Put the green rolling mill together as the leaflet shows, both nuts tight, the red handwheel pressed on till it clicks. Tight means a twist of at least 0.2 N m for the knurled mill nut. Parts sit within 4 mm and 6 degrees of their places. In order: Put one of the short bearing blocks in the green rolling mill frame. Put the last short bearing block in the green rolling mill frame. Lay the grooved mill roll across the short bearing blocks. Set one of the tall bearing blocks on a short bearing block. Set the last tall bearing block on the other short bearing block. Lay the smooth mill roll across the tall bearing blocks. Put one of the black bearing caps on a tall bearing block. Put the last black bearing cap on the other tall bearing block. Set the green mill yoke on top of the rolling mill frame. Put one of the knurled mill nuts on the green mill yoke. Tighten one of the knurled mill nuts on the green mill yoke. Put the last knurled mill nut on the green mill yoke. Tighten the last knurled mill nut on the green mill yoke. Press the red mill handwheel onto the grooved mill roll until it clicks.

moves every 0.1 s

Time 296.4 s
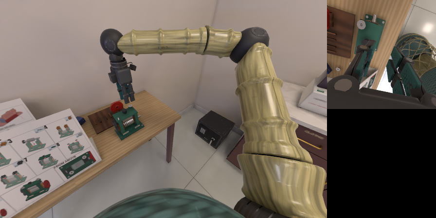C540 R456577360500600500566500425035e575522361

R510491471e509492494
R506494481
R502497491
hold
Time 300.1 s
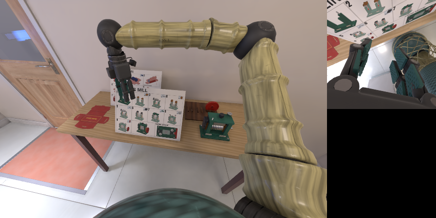C540 R457571361501600499563499423050e576518359

R512489548501505500500
R518492549501505500500
R523493546501505500500
R528495544501506500500e518507499
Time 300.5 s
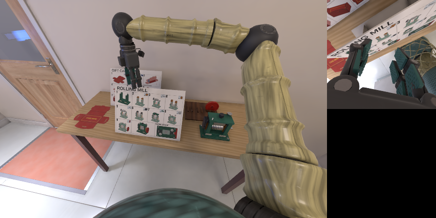C540 R463567382500600498557499418050e580520359

R532497543501506500500e521510499
R535501540501505500500
R537504537501505500500
R539507534501506500500
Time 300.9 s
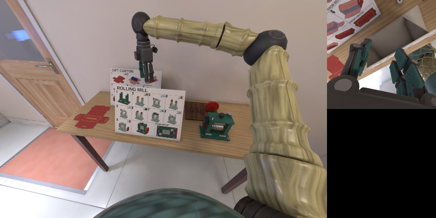C540 R478566399500600499550499414050e590524358

R541511530500506499500e526513497
R542516527500505499500
R541523523501505500500
R540527518501506500500
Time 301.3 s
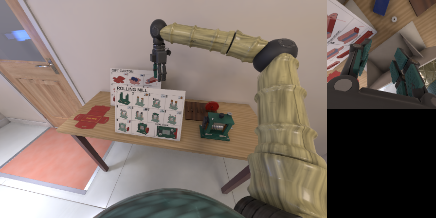C540 R496574411500600499543499410050e602530356

R537533512501506499500
R533539508500505499500e527521494
R528543503500505500500e526524495
R524546500500506500500e523522495
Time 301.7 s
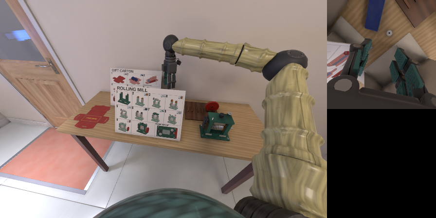C540 R511590415500600499535499406050e614539353

R518548498501506500500e519521496
R513550497501505500500
R510551496500506500500
R507549496500506500500
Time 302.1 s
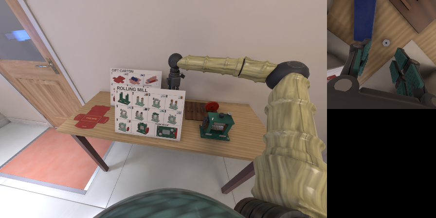C540 R518612414500600500527500404050e620547352

R504544497500505500500
R501537498500503500500e502517503
R500526499
R500516499
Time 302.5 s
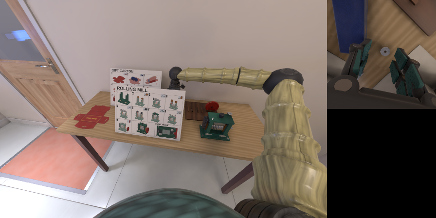C540 R519628413500600500522500402050e621554353

R500506500
hold
hold
hold
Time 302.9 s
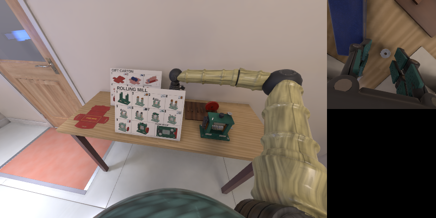C540 R519630413500600500522500403050e622555353

R497506493
R494512488
R495519489
R497522494
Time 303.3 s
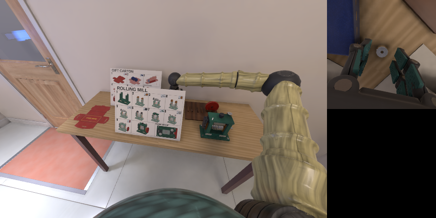C540 R517636410500600500522500403050e622556354

R499521498
R499516499
R499508499
hold
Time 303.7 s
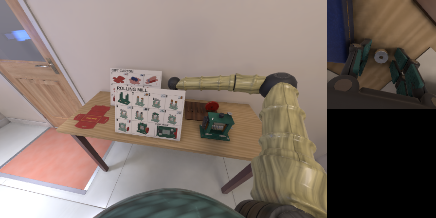C540 R517642409500600500522500403050e621558355

R500500500
R500500500500500500463
hold
hold
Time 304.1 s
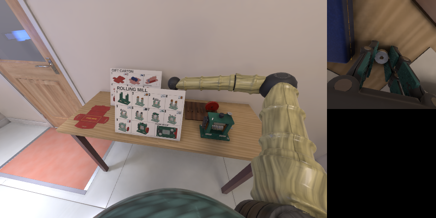C540 R517642409500600500522500402023e621558355

hold
hold
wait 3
R500491500
R500482500e502495498
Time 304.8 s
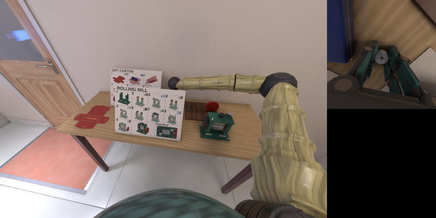C540 R517641409500600500522500403023e621558354

R499471499e502491497
R499466499e501489497
R499470500
R499480500
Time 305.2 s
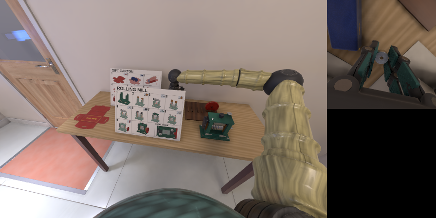C540 R517628409500600500522500403023e622554353

R500490500
hold
hold
hold
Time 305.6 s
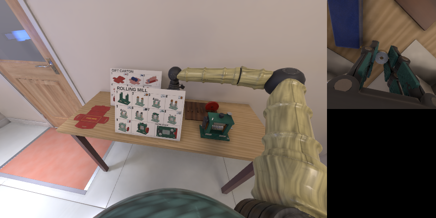C540 R517626409500600500522500403023e622553353

B500500495
B500500481
B500500464
R502499499500501500500 B500500452
